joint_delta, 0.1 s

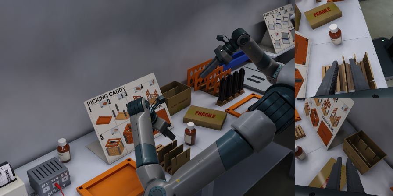R joints 45 39 -23 127 -114 95 12, 599 -175 246, 47 47 -74, 71 -71 0, 12. L joints 31 49 -19 117 -84 96 -46, 489 231 146, -6 -62 -78, -100 8 1, 30. Torso joints 760. Base. Camera -241 1135 985, 60 -63 -49, -74 -67 -3

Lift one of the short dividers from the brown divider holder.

L484498496492486490482500 B500500500
